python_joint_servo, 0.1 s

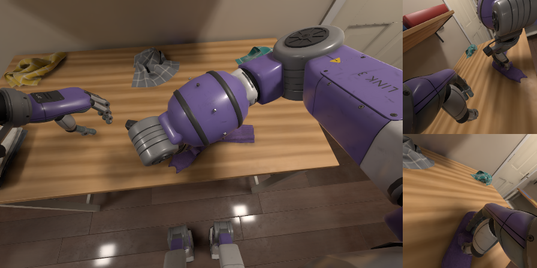R joints 99 7 -109 114 53 -111 158, 354 7 836, -2 3 -100, 69 -72 -4, 29, tips 15 25 124, 21 69 125, 4 69 125, -12 70 121. L joints 121 90 -113 133 82 -36 -6, 379 229 943, 6 -7 -100, -66 74 -9, 29, tips 15 -25 124, 21 -69 125, 4 -69 125, -13 -69 121. Torso joints 438. Base. Head -6 63. Camera 146 -6 1301, 45 -4 -89, -10 -100 0
right.servo_j([1.723, 0.118, -1.910, 1.998, 0.927, -1.932, 2.758])
right.gripper.move(0.029)
right.move_thumb(0.015, 0.025, 0.124)
right.move_index(0.021, 0.069, 0.125)
right.move_middle(0.004, 0.069, 0.125)
right.move_ring(-0.012, 0.070, 0.121)
left.servo_j([2.109, 1.578, -1.966, 2.329, 1.440, -0.624, -0.113])
left.gripper.move(0.029)
left.move_thumb(0.015, -0.025, 0.124)
left.move_index(0.021, -0.069, 0.125)
left.move_middle(0.004, -0.069, 0.125)
left.move_ring(-0.013, -0.069, 0.121)
torso.move(0.438)
base.move(0.000, 0.000, 0.000)
head.move(-0.098, 1.100)

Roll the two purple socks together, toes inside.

right.servo_j([1.744, 0.128, -1.877, 2.028, 0.955, -1.961, 2.755])
right.move_middle(0.004, 0.070, 0.125)
left.move_thumb(0.015, -0.025, 0.125)
left.move_middle(0.004, -0.070, 0.125)
head.move(-0.098, 1.098)
